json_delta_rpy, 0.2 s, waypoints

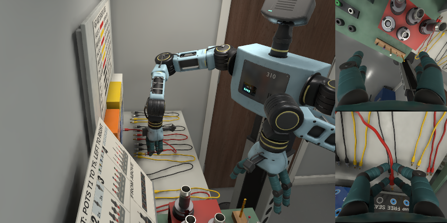R 453 -225 949, 1 -1 -100, 34 94 0, 3, tips 19 -10 130, 19 9 130, -19 13 129, -19 -10 129. L 472 270 1175, 0 0 -100, 0 -100 0, 112, tips 19 66 131, 19 -66 131, -19 -66 131, -19 66 131. Base. Camera 952 484 1646, -54 -68 -49, -80 60 5

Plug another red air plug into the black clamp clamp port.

{"right": {"position": {"x": 41.9, "y": 41.7, "z": 5.4}, "rotation": {"roll": -0.4, "pitch": -0.9, "yaw": -9.5}, "grip": 0.00, "thumb": {"thumb_x": 0.0, "thumb_y": 19.0, "thumb_z": -10.0}, "index": {"index_x": 0.0, "index_y": -28.9, "index_z": -17.5}, "middle": {"middle_x": 0.0, "middle_y": -25.9, "middle_z": -14.9}, "ring": {"ring_x": 0.0, "ring_y": 25.7, "ring_z": -14.9}}, "left": {"position": {"x": 0.0, "y": 0.4, "z": -0.2}}, "base": {"forward": 0.1, "left": 0.0, "turn_left": 0.0}}
